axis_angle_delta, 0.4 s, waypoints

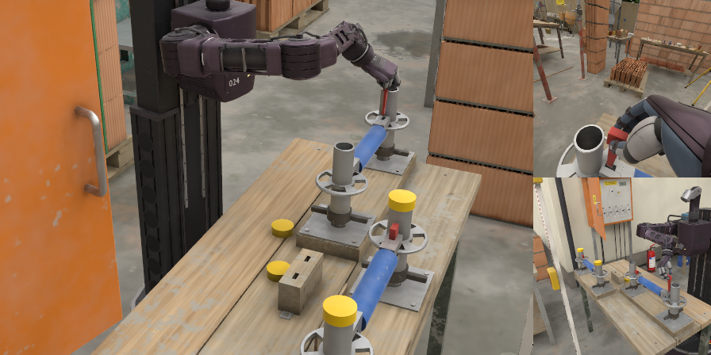R 399 277 1004, -11 49 -86, 98 22 0, 9, tips 13 29 104, 20 50 105, 5 50 105, -8 36 47, -18 35 43. Base. Camera 1259 -1416 1744, -52 70 -48, 80 60 1

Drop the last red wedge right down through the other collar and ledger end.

position: -0.1 0.0 -0.8; rotation: -0.42 -0.91 0.00 1.5; gripper: 0.0; thumb: 0.1 1.0 -0.3; index: -0.1 -0.4 -0.1; middle: 0.0 -0.6 -0.4; ring: 0.0 -0.1 0.1; little: 0.0 0.0 0.0
base: 0.0 0.0 0.0
